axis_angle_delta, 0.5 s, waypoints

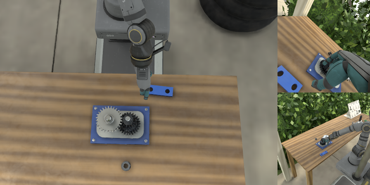R 421 102 122, 0 8 -100, 100 -5 0, 32, tips 13 10 105, 13 73 105, 5 36 63. Base. Camera 708 86 1035, -28 -1 -96, -3 100 0

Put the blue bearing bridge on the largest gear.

position: -4.5 5.1 -7.5; rotation: -0.95 0.06 -0.31 4.4; gripper: 3.1; thumb: 0.0 0.0 0.0; index: 0.0 -0.5 -0.1; middle: 0.0 0.1 0.0
base: 0.0 0.0 0.0
